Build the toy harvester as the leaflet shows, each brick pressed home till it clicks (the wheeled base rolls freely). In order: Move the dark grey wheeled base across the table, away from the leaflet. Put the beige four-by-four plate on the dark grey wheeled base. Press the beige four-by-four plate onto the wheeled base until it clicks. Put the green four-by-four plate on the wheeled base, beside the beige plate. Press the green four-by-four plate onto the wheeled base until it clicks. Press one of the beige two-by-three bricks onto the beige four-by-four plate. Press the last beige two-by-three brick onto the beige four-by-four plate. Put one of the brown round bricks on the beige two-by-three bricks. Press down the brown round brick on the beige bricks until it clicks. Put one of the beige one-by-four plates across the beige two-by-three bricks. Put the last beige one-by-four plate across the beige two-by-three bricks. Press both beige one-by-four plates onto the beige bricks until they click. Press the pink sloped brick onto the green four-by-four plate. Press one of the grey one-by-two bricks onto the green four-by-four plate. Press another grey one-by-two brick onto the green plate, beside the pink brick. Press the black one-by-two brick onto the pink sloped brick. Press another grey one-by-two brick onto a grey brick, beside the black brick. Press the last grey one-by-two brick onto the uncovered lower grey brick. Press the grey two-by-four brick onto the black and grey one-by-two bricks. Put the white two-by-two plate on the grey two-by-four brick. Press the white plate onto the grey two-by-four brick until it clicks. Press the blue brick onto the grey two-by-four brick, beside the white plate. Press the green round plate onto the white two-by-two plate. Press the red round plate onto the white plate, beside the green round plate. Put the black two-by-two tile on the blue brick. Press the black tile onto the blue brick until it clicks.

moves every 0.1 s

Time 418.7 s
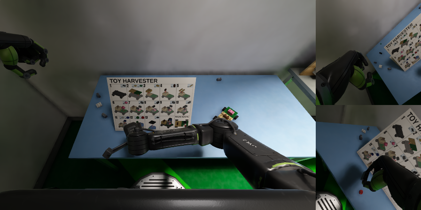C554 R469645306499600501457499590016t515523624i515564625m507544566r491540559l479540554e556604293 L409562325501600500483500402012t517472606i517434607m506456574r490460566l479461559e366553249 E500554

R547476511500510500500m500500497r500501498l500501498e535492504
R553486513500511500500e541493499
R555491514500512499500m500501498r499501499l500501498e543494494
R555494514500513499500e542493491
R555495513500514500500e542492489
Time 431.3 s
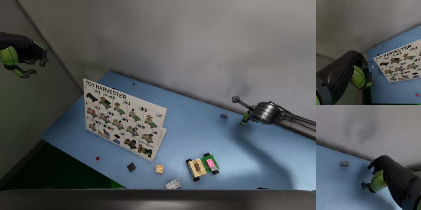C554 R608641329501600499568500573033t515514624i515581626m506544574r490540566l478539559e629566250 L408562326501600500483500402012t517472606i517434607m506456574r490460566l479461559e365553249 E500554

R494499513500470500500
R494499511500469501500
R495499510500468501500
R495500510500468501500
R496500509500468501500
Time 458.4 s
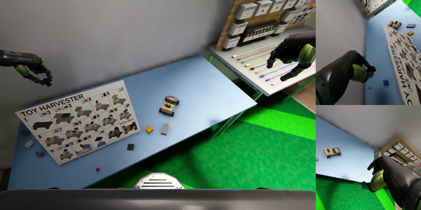C554 R588560325500600500483500598027t515517624i515576625m506543574r490541566l479539560e631552250 L384588344500600500429500429003t516465624i516440625m507455562r490457556l478458551e368558257 E500554

L521500509500499500500
L534501515
L543501520500498500500
L548502522501497500500
L548502522501497500500
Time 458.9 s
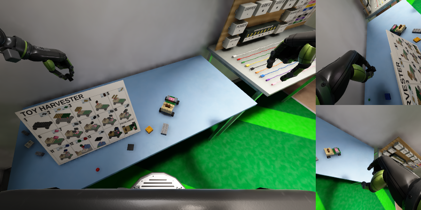C554 R588561325500600500483500598027t515517624i515576625m506543574r490541566l479539560e631552250 L404589354500600500432500427003t516465624i516440625m507455562r490457556l478458551e371562266 E500554

L548502521500497500500
L548502521500497500500
L548502521501497500500e520505530
L548502521501497500500e521502529
L549502519501497500500
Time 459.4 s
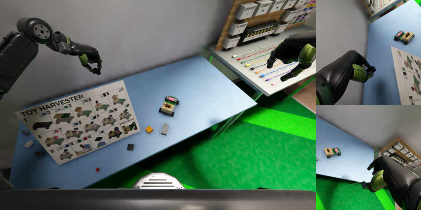C554 R588561325500600500483500598027t515517624i515576625m506543574r490541566l479539560e631552249 L430591366500600500436500423003t516465624i516440625m507455562r490457556l478458551e382565282 E500554

L550502516501496500500
L551502513501496500500
L552502509500496500500
L552502506500496500500
L552502503501496500500
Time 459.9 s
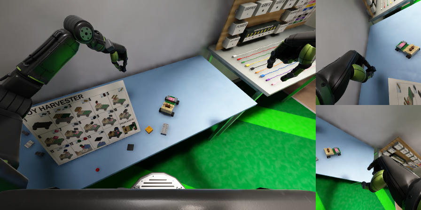C554 R588561325500600500483500598027t515517624i515576625m506543574r490541566l479539560e631552249 L458593372500600500442500418003t516465624i516440625m507455562r490457556l478458551e396567296 E500554

L552502500501496500500
L552503498500496500500e530500518
L552502497500496500500e532497518
L552501497501496500500
L552502497501496500500
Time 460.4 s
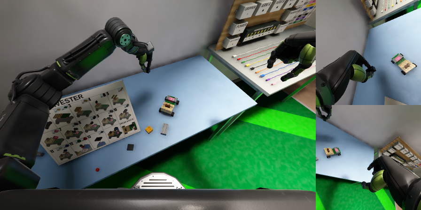C554 R588560325500600500483500598027t515517624i515576625m506543574r490541566l479539560e631552249 L487594372499600500449500414003t516465624i516440625m507455562r490457556l478458551e413567306 E500554

L552503497501496499500
L551507497500496499500
L548513497500496500500
L542524497501497500500
L535535497501497500500
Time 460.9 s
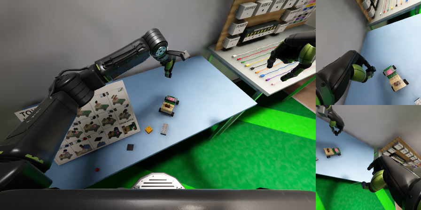C554 R587561325500600500483500598027t515517624i515576625m506543574r490541566l479539560e630552249 L513603371500600500455500411003t516465624i516440625m507455562r490457556l478458551e434570311 E500554

L523543498501497500500t503483494i502515495r500499500e522516497
L512548498500497500500
L504551498500497499500
L500551498501498499500
L499547499501498500500
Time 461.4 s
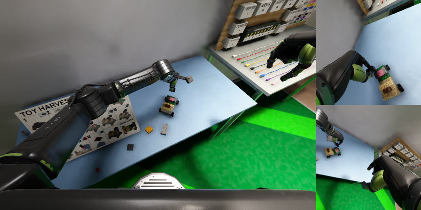C554 R587560325500600500483500598027t515517624i515576625m506543574r490541566l479539560e630552250 L518630371499600500459500409003t517464624i516439626m507455562r490457556l478458551e442581308 E500554

L499540498
L499530498
L498520499
L499509499
L499502499
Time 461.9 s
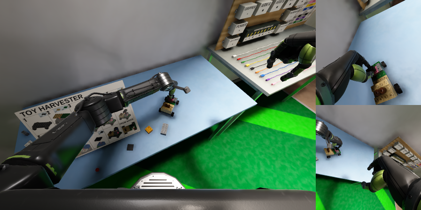C554 R587561325500600500483500598027t515517624i515576625m506543574r490541566l479539560e630552249 L518643371499600500460500408003t517464624i516439626m507455562r490457556l478458551e444588305 E500554

Lt501484494i502516494
hold
hold
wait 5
L498499499
hold
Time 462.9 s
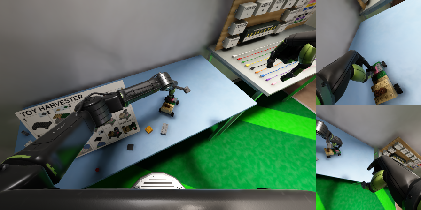C554 R587561325500600500483500598027t515517624i515576625m506543574r490541566l479539560e630552250 L518642371499600500460500408003t517464624i515439625m507455562r490457556l478458551e444588305 E500554

Lt500485495
hold
hold
L499499498501502499500
L499499496501505499500
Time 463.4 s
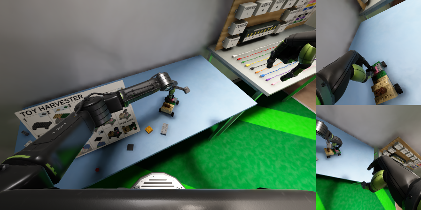C554 R587561325500600500483500598027t515517624i515576625m506543574r490541566l479539560e630552250 L518643371500600501459501409003t516465624i515440625m507455562r490457556l478458551e444588305 E500554

L499501496501505499500
L500502498501504499500
hold
L499500498
L499499498
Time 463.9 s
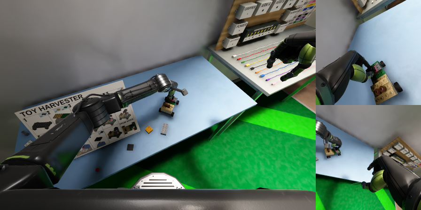C554 R587561325500600500483500598027t515517624i515576625m506543574r490541566l479539560e630552250 L518644370501600502454502411003t516465624i515440625m507455562r490457556l478458551e442589304 E500554

hold
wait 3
L499499499500499500500
L500500500500498500500
L500500499499498500500
L500500499
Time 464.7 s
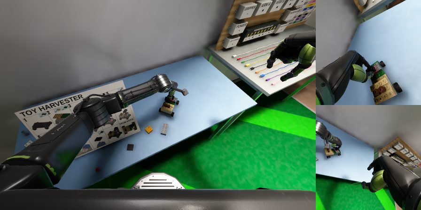C554 R587561325500600500483500598027t515517624i515576625m506543574r490541566l479539560e630552250 L518644370501600501456501410003t516465624i515440625m507455562r490457556l478458551e443589304 E500554

L499500499
L499500499
L498502499
L498503499
L499504499
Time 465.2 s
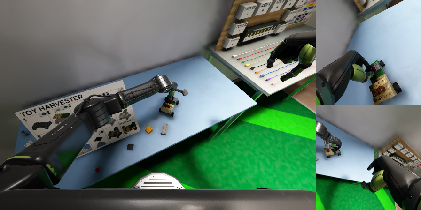C554 R587561325500600500483500598027t515517624i515576625m506543574r490541566l479539560e630552250 L518645370501600501456501410003t516465624i515440625m507455562r490457556l478458551e443589304 E500554

L499505499
L499506499e503499500
L499507498
L499508498
L498510498500500501500
